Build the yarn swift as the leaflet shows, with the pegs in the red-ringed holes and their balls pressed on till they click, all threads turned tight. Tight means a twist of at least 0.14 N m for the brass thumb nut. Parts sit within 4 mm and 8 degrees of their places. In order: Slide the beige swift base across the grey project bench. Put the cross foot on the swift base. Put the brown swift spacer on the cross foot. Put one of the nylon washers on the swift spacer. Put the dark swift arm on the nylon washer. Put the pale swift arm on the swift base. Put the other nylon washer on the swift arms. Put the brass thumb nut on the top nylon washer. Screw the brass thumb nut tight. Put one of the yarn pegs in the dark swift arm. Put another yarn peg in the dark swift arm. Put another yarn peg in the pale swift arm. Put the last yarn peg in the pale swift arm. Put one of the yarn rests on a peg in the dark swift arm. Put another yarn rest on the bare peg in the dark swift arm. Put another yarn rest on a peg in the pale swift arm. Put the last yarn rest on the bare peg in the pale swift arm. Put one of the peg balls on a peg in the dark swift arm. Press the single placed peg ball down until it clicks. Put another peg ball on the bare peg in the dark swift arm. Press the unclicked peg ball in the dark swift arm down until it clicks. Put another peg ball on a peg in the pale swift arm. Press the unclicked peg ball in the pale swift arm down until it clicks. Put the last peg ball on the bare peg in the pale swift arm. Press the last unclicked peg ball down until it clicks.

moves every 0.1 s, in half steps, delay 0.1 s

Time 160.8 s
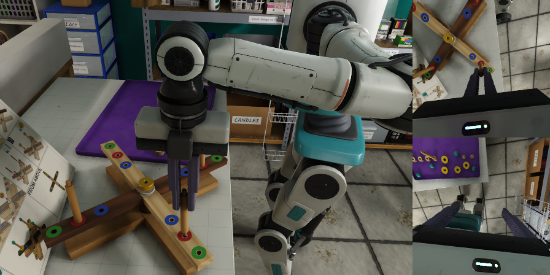C535 R542558529500600500529500596128e578505593 L495604347500600500600500492013e569549346

L500506500
L500504500500500500509
hold
hold
L500506500
L500510500
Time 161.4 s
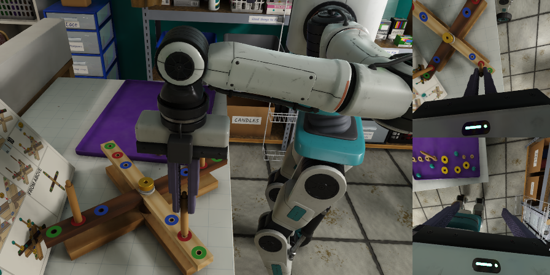C535 R542558529500600500529500596128e578505593 L495605347500600500600500492013e570549346

L500510500
L500508500
L500506500
hold
hold
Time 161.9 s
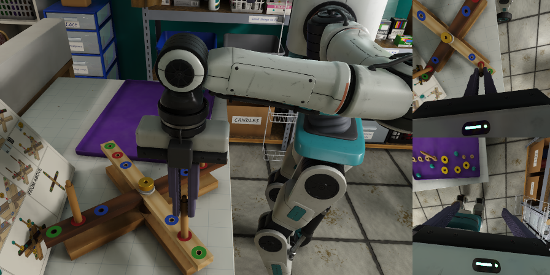C535 R542558529500600500529500596128e578505593 L495607347500600500600500492013e570549346

hold
L500500500500500500511
hold
hold
hold
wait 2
